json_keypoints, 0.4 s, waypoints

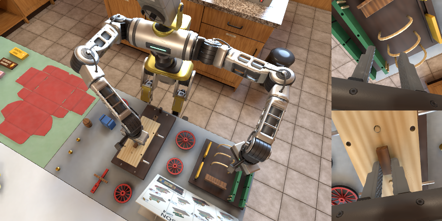R 469 29 116, 0 0 -100, -11 -99 0, 15. L 429 470 170, -1 0 -100, -77 -64 0, 38. Base. Camera 697 235 953, -45 -14 -88, -34 94 2
{"right": {"points": [468.5, 29.2, 235.5, 470.5, 47.1, 115.5, 466.5, 11.9, 115.5]}, "left": {"points": [429.7, 470.2, 289.8, 407.0, 451.7, 169.9, 451.0, 488.7, 169.7]}, "base": [0.0, 0.0, 0.000]}

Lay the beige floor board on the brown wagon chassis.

{"right": {"points": [468.5, 29.5, 228.0, 470.1, 43.4, 108.1, 467.0, 16.1, 108.0]}, "left": {"points": [429.6, 470.2, 289.9, 406.9, 451.7, 170.0, 450.9, 488.7, 169.8]}, "base": [-0.1, 0.0, 0.000]}
